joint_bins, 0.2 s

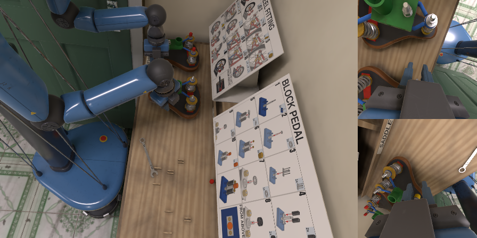R joints -22 3 107 8 -96 63, 457 -32 134, 16 21 -96, -61 -74 -27, 25. L joints 0 -8 111 12 -99 -83, 399 173 92, 6 -20 -98, -99 -9 -4, 25. Torso joints 815. Base. Camera 432 -544 865, 7 52 -85, 99 3 11

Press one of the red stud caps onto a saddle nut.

147 118 131 137 153 163 69 113 121 128 100 128 124 68 128 128 128 128
